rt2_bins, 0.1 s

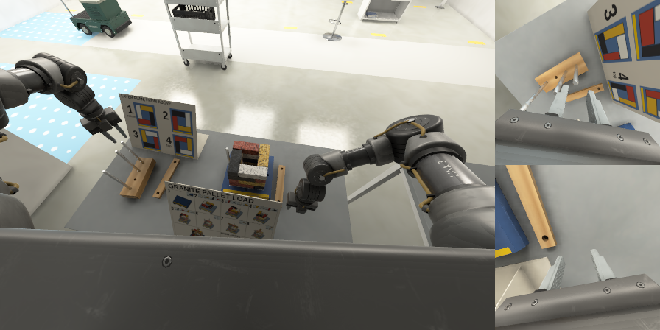R 342 -200 77, 0 0 -100, -15 -99 0, 50. L 566 576 253, 0 0 -100, 70 -71 0, 34. Base. Camera 118 4 799, 52 2 -86, 4 -100 0

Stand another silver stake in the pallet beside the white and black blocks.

0 128 128 128 128 128 128 139 128 129 128 128 128 128 176 128 128 128
